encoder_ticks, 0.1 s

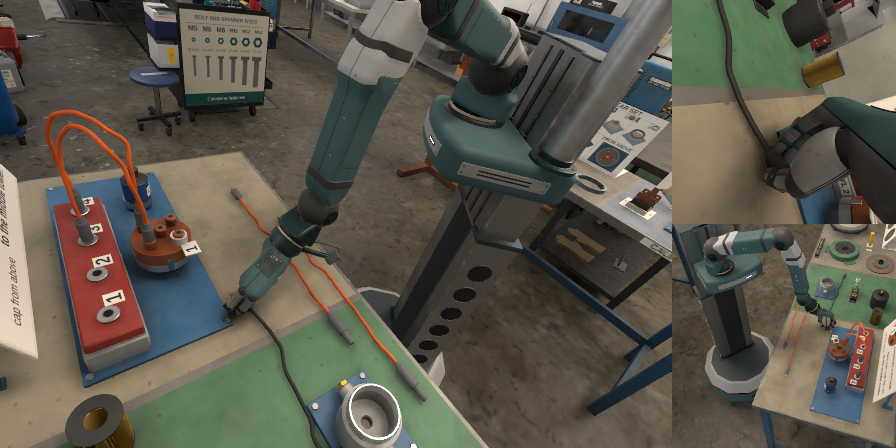R joints -45 65 104 -34 -29, 457 399 836, 34 -7 -94, 37 93 6, 17, tips 16 31 124, 21 63 125, 4 63 124. Torso joints 780. Base. Camera 356 800 1403, -6 -77 -63, -97 -10 21
1531,2789,3235,1662,1718,17,16,31,124,21,63,125,4,63,124,780,0,0,2048

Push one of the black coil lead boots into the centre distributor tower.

1531,2789,3235,1663,1719,16,16,32,123,21,61,125,4,63,124,780,0,0,2048
